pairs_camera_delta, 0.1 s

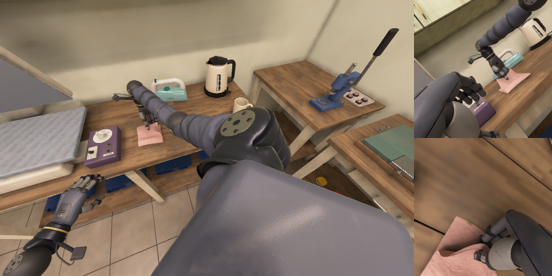R -333 -60 781, 15 96 24, -18 -21 96, 0, tips 14 39 125, 21 53 126, 3 51 127, -13 47 121, -28 49 110. L -396 189 516, 6 -9 99, -7 99 9, 60, tips 15 -9 124, 21 -84 125, 4 -84 125, -12 -85 121, -28 -87 109. Camera 617, 0 -60 -80

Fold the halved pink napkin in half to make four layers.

R: position x=+0 y=+0 z=+0 rotation rx=+0.1 ry=+0.0 rz=+0.0 thumb thumb_x=+3 thumb_y=+23 thumb_z=-10 index index_x=-1 index_y=-12 index_z=-5 middle middle_x=+1 middle_y=-7 middle_z=-4 ring ring_x=+0 ring_y=+2 ring_z=+0 little little_x=+0 little_y=+1 little_z=+0 | L: position x=+0 y=+0 z=+0 grip=+1 thumb thumb_x=+0 thumb_y=+0 thumb_z=+0 index index_x=+0 index_y=-1 index_z=+0 middle middle_x=+0 middle_y=+0 middle_z=+0 ring ring_x=+0 ring_y=+0 ring_z=+0 little little_x=+0 little_y=+0 little_z=+0
